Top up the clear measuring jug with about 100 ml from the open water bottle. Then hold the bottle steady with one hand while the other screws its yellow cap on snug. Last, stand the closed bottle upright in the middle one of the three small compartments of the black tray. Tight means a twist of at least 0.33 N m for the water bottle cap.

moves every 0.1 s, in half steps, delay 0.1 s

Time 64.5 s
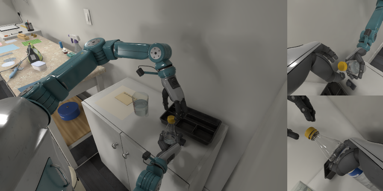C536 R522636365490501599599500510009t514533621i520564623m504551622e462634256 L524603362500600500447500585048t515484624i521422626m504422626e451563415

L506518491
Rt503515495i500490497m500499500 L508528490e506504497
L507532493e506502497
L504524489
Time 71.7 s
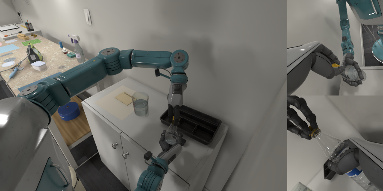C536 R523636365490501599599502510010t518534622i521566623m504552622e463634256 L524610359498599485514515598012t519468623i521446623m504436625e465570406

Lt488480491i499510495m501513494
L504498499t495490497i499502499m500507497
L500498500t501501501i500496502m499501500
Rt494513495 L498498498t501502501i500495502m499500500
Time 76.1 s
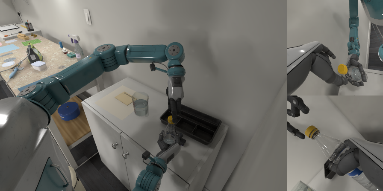C536 R521636365490501599599501510009t514533621i521563622m504551622e462634256 L524603361497599485492515599044t515496624i515418625m506456575e460567410

L504506501499470504500t500488500i500505500
L504508501499470504500t500494500
L502510502499470506500t500495500i501508499m500500499e478494514
L500514502499472506500t500501500i500502500
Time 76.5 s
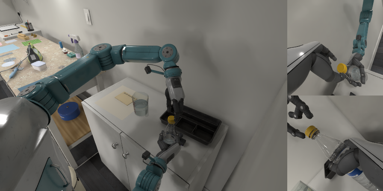C536 R521636365490501599599501510009t514533621i521563622m504551622e462634256 L525605361497599484470514594030t515485624i515424625m506456574e455567413

L502516500501472504500t500497500
L502520498501474504500t500494500i500504500
L502518498501476504500t501484498i502514497m500500497
L500516498500482502500t500499500i501500500m500500501
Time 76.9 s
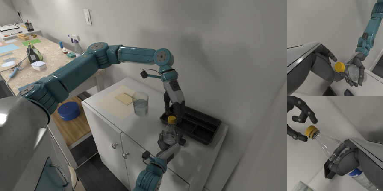C536 R521636365490501599599501510009t514533621i521563622m504551622e462634256 L525608360496599484453512587020t515479624i516431625m506456573e451568416

Rt499516495m500499500 L500512498500488502500t500502500i500495500m500500501
L500508500500494502500t500505500i499491501
Li499496501
Lt500501500
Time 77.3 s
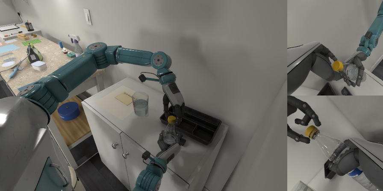C536 R521636365490501599599501510009t515533621i521563622m504551622e462634256 L524610360496599484447512584025t515481624i515425625m506457574e450568417

hold
hold
hold
L502500502t500495500i500506499
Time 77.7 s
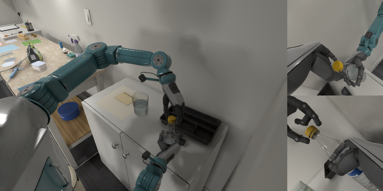C536 R521636365490501599599501510009t515533621i521563622m504551623e462634256 L524610360496599484448512584026t515481624i515425626m506457574e450568417

hold
Lt500495500i500506500
Lt500496500i500504500
Lt500497500i500504500
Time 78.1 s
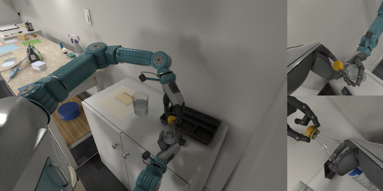C536 R521636365490501599599501510009t515533621i521563622m504551623e462634256 L524610360496599484448512584018t515476624i515431625m506457574e450568417

Lt500500501i500503500
Lt501491498i501510497m500500499
Lt502480494i503521493m500500497
Lt503471489i504528489
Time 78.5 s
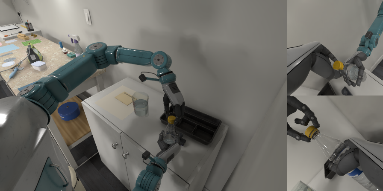C536 R521636365490501599599501510009t515533621i521563622m504551623e462634256 L524610360496599484448512584015t515475624i515433625m506456573e450568417

Lm500500497
Lt502472490i505528489m500500497
Lm500500497
Lm500500497
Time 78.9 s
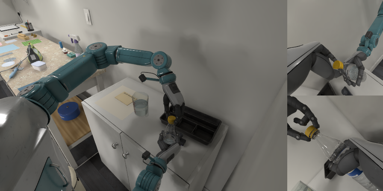C536 R521636365490501599599501510009t515533621i521563622m504551622e462634256 L524610360496599484447512584014t516473624i517434625m506456569e450568417

hold
Lt501475492i501525491m500500497
L502500500500508498500t502472490i502528489m500500497
L502500500499520496500m500500497
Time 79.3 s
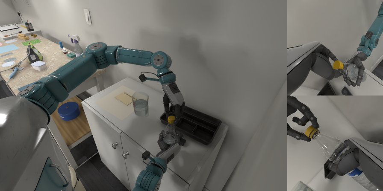C536 R521636365490501599599501510009t515533621i521563622m504551623e462634256 L524610360497599484449512585014t516474624i515434625m506456566e451568416

L502500502499530494500t501479493i504522493m500500497
L504500501499536494500t500482495i503518495m500499498
L504500501499536494500t498488497i502513497m500499498
L504500499499536496500m500499499
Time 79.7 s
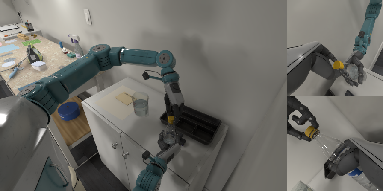C536 R521636365490501599599501510009t515533621i521563622m504551622e462634256 L525610360497599484471515594014t518474624i515433625m506456563e455570414

L502500500499528496500t497485496i503516495e523496483
Rt499516495i500493499 Lt496482495i504519494
L502500500500504500500t495479493i504522492
Lt494477492i504525491
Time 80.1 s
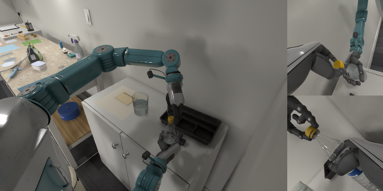C536 R521636365490501600600501510010t515533621i521564623m504551622e462634256 L525610360497599484482515597014t520473624i515434625m506455562e458569412

Lt495474491i505527489
L500500502500504500500t495473490i505528489
L500500502500512498500t494473490
L502500500499522496500t494472490
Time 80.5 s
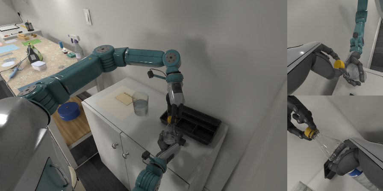C536 R522636365491501600600501509009t515534621i521564623m504551622e462634257 L525610360496599484486516598010t517472624i528438625m506455562e459569411

Ri500490498 L504500499501526494500t498473490i492523490
L506498499499528494500t504476491
L506498499499528494500
L508498500499526494500t506477491i499522490
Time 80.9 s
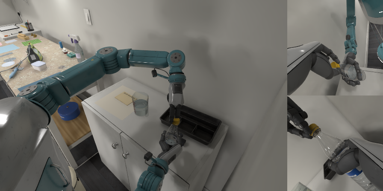C536 R523636365490500599599502510009t518535621i521566623m504551622e463633255 L525610360496599484505517598000t516464622i519443623m506455562e463570408

Rt495513495i500489498 L508498500501516496500
Lt500479492i502522490
Lt500481492i504520491
Rt493513495
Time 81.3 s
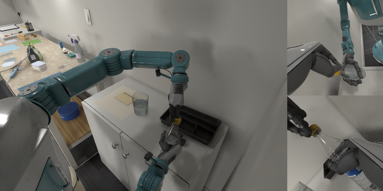C536 R523637365489501599599503511009t519535621i520566623m504551622e463633255 L525610360496599484513516598000t520457620i517448622m506455562e465570406

Lt499483493i504519491
L504498501t497488495i503515493m500500501
L500498500t496504501i500497500m500500502
L498498500t494524504i498477503m500501507
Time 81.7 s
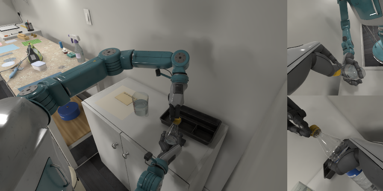C536 R522637365490501599599503510009t518535621i520566623m504551622e463634255 L525610360496599484513516598000t520458621i517448623m506455563e465570406

Rt493513495i500489497 L496498503t495530504i498470503m500501510
L496500503t493533502
Lt492529500
Ri500488498 L502496502t491522498m500500503
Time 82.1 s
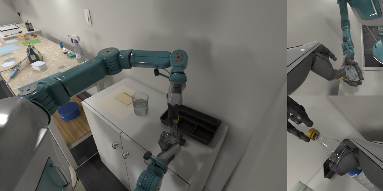C536 R522637365490501599599502510008t513534621i520564622m504551622e462634256 L524610360497599484512516598036t517489625i515419626m506456573e464570407

L505490503t494511498i500498500
Ri500491498 L505480503t500496500
L505470505t502491501
L505468505t503490501e505484493
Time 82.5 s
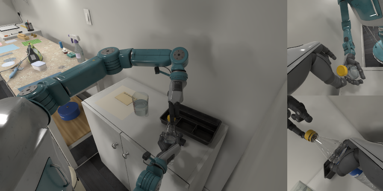C536 R522637365490501599599501510008t511533621i521563623m504551622e462634256 L524606361497599484513516598042t513494624i515418626m506457574e465569406

Rt502515496i500493498 L505474505e505484493
L502484502e503488495
L502492500
hold
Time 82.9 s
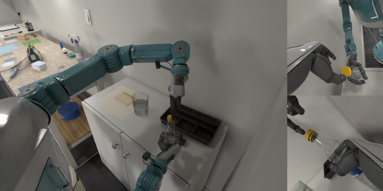C536 R522637365490501599599500510008t511533621i521563622m504551622e462634256 L525602361497599484513516598037t515489624i515418626m506457574e465567405

hold
Rt502515495
hold
Lt500502501i501496500m499500504
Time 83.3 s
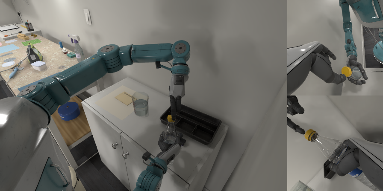C536 R522637365490501599599500510008t512533621i521563622m504551622e462634256 L525602361497599484513516598037t515489624i515418626m506457574e465567405

Lt500509501i502489500m499497520
Rt503515496 Lt500517500i504483500m498475542
Lt500519499i505483500m498452545
Lt500515498m499442531
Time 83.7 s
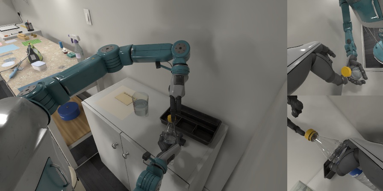C536 R522637365490501599599500510008t513533621i521563622m504551622e462634256 L525602361497599484513516598070t515504625i519401626m504438615e465567405

Li503493498m500458511
Lt500503499i501497499m500478501
hold
hold
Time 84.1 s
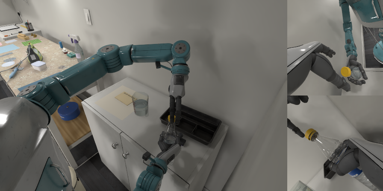C536 R522637365490501599599500510008t514533621i521563622m504551622e462634256 L525602361497599484513516598096t515512623i521396625m504395626e465567405

hold
hold
hold
hold
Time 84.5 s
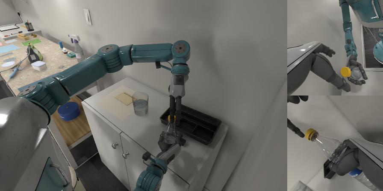C536 R522637365490501599599500510008t514533621i521563622m504551622e462634256 L525602361497599484513516598096t515512623i521396625m504394626e465567405

hold
Rt503515495i499492498
hold
hold
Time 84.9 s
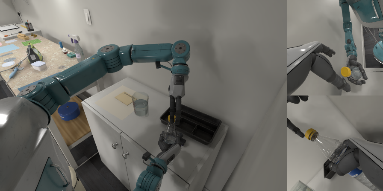C536 R522637365490501599599500510008t514534621i520563622m504551622e462634256 L525602361497599484513516598096t515512623i521396625m504394626e465567405

hold
hold
hold
hold
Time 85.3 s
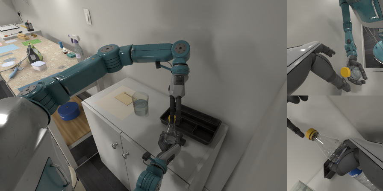C536 R522637365490501599599500510008t515534621i520563622m504551622e462634256 L525602361497599484513516598096t515512623i521396625m504394626e465567405

hold
hold
hold
hold
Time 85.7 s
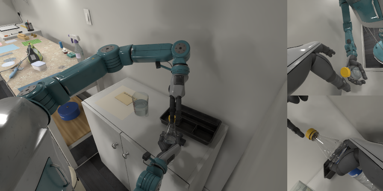C536 R522637365490501599599500510008t515534621i520563622m504551622e462634256 L525602361497599484513516598096t515512623i521396625m504394626e465567405

hold
hold
hold
hold
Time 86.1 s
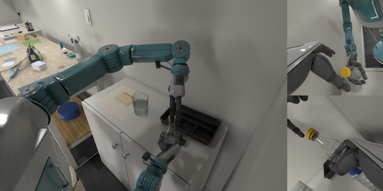C536 R522637365490501599599500510008t515534621i520563622m504551622e462634256 L525602361497599484513516598096t515512623i521396625m504394626e465567405

hold
hold
hold
hold
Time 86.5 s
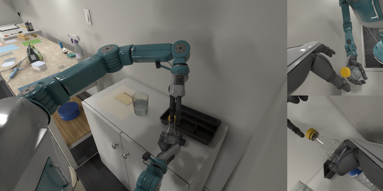C536 R522637365490501599599500510008t515534621i520563622m504551622e462634256 L525602361497599484513516598096t515512623i521396625m504394626e465567405

hold
hold
hold
hold
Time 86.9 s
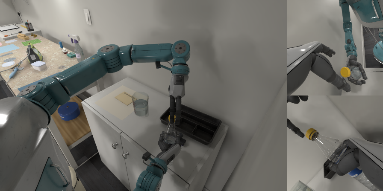C536 R522637365490501599599500510008t515534621i520563622m504551622e462634256 L525602361497599484513516598096t515512623i521396625m504394626e465567405

hold
hold
hold
hold
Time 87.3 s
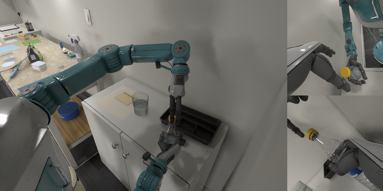C536 R522637365490501599599500510008t515534621i520563622m504551622e462634256 L525602361497599484513516598096t515512623i521396625m504394626e465567405

hold
hold
hold
hold
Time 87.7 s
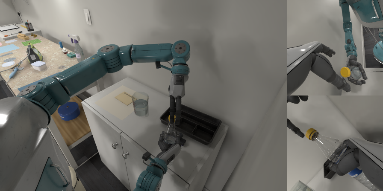C536 R522637365490501599599500510008t515534621i520563622m504551622e462634256 L525602361497599484513516598096t515512623i521396625m504394626e465567405

hold
hold
hold
hold
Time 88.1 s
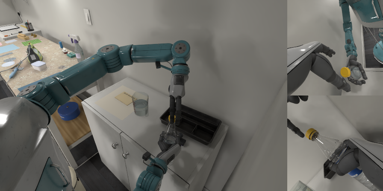C536 R522637365490501599599500510008t515534621i520563622m504551622e462634256 L525602361497599484513516598096t515512623i521396625m504394626e465567405

hold
hold
hold
hold
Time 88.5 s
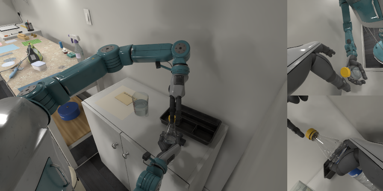C536 R522637365490501599599500510008t515534621i520563622m504551622e462634256 L525602361497599484513516598096t515512623i521396625m504394626e465567405

L500502502498496502500t500491502i500505501m500504500
L501502504496490503500t500485502i500510501m500510500
L501504506495482505500t500485501i500511500m500511500
L501506506493476507500t500489500m500511500
